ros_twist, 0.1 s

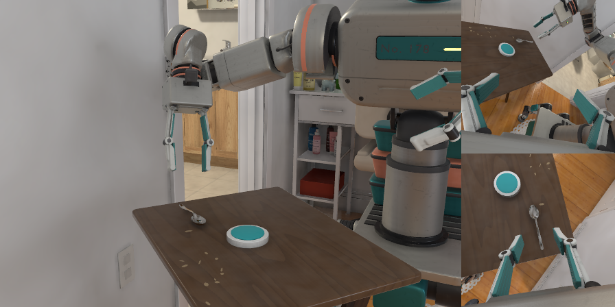R 538 -417 848, 36 22 -91, 74 -66 14, 64. L 501 19 973, -11 -85 -52, -90 -13 41, 144. Camera 1378 94 1133, -87 -42 -26, -44 90 -1

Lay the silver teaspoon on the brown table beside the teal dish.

right_twist: {linear: {x: 0.000, y: 0.000, z: 0.000}, angular: {x: 0.00, y: 0.00, z: 0.00}}
right_gripper: {position: 0.064}
left_twist: {linear: {x: 0.000, y: 0.000, z: 0.000}, angular: {x: 0.00, y: 0.00, z: 0.00}}
left_gripper: {position: 0.144}
